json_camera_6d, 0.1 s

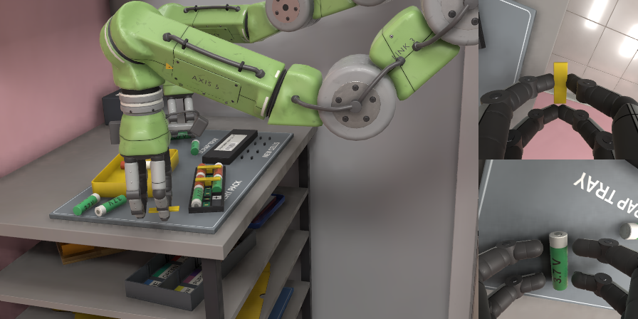R -129 -52 1444, 7 99 13, 12 13 -99, 26, tips 19 -21 131, 18 21 131, -18 21 131, -18 -21 131. L -128 72 935, 5 94 33, 0 33 -95, 7, tips 18 13 147, 18 -10 146, -18 -4 145, -18 5 145. Base. Camera 425, -5 -95 -32
{"right": {"position": [-0.129, -0.052, 1.444], "rotation": [0.991, -0.088, 0.105, 0.116, 0.125, -0.985], "gripper": 0.026, "thumb": [0.019, -0.021, 0.131], "index": [0.018, 0.021, 0.131], "middle": [-0.018, 0.021, 0.131], "ring": [-0.018, -0.021, 0.131]}, "left": {"position": [-0.128, 0.072, 0.935], "rotation": [0.999, -0.049, -0.012, 0.005, 0.325, -0.946], "gripper": 0.007, "thumb": [0.018, 0.013, 0.147], "index": [0.018, -0.010, 0.146], "middle": [-0.018, -0.004, 0.145], "ring": [-0.018, 0.005, 0.145]}, "base": [0.000, 0.000, 0.000]}

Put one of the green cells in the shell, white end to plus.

{"right": {"position": [-0.129, -0.051, 1.444], "rotation": [0.991, -0.087, 0.105, 0.115, 0.127, -0.985], "gripper": 0.021, "thumb": [0.019, -0.017, 0.131], "index": [0.018, 0.018, 0.131], "middle": [-0.018, 0.018, 0.131], "ring": [-0.018, -0.018, 0.131]}, "left": {"position": [-0.128, 0.072, 0.934], "rotation": [0.999, -0.049, -0.011, 0.005, 0.326, -0.945], "gripper": 0.000, "thumb": [0.019, -0.007, 0.137], "index": [0.015, 0.018, 0.130], "middle": [-0.018, 0.021, 0.130], "ring": [-0.018, -0.020, 0.130]}, "base": [0.000, 0.000, 0.000]}
